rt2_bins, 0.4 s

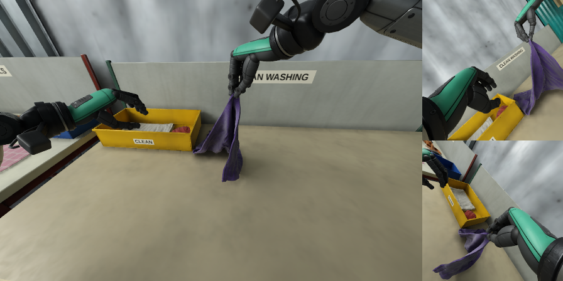R 550 -16 1147, 27 21 -94, 75 57 34, 0, tips 15 40 125, 23 50 126, 3 49 125, -13 47 122, -28 49 110. L 514 247 1082, 59 -41 -69, -58 39 -72, 27, tips 15 -26 124, 21 -67 126, 4 -67 126, -12 -68 122, -28 -70 109. Base. Head 6 24. Camera 178 9 1253, 81 9 -58, 10 -100 -2

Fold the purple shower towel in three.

0 120 134 157 131 123 142 255 128 128 128 128 128 128 128 128 128 128 128 128 128 128 128 128 128 128 128 128 128 185 128 128 128 128 128 128 128 128 128 128 128 128 128 128 128 128 128 128 128 128
